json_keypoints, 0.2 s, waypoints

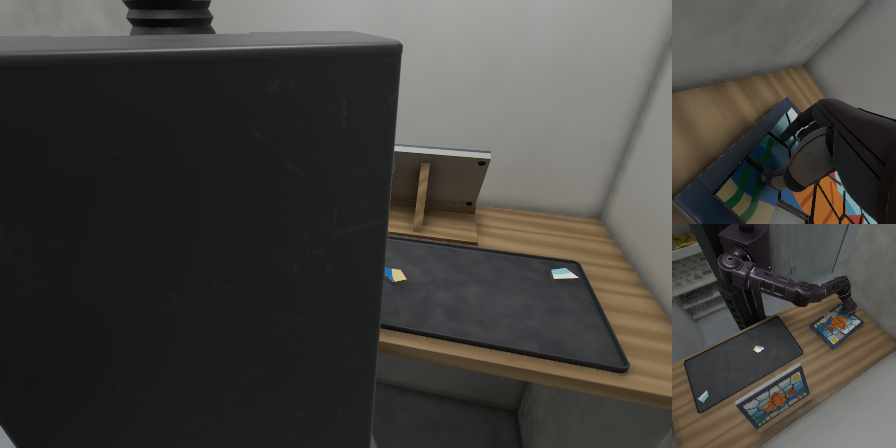R 583 137 861, 3 -1 -100, 98 -20 3, 26, tips 13 13 104, 12 65 106, 6 38 53, -9 35 47, -18 35 43. Base. Camera -325 -34 1307, 83 -23 -50, -27 -96 0
{"arm": {"points": [578.6, 138.0, 981.0, 560.2, 141.9, 860.3, 605.1, 132.7, 861.8], "thumb": [12.9, 13.0, 104.4], "index": [12.4, 65.1, 105.5], "middle": [5.6, 37.8, 52.9], "ring": [-8.7, 34.9, 47.0], "little": [-18.4, 35.4, 42.6]}, "base": [0.0, 0.0, 0.000]}

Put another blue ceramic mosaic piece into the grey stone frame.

{"arm": {"points": [578.6, 137.9, 981.0, 559.1, 142.1, 860.2, 606.1, 132.3, 861.8], "thumb": [12.9, 11.0, 104.5], "index": [12.3, 66.9, 105.6], "middle": [5.7, 37.8, 52.8], "ring": [-8.8, 34.4, 46.9], "little": [-18.1, 35.4, 42.6]}, "base": [0.1, -0.1, 0.000]}
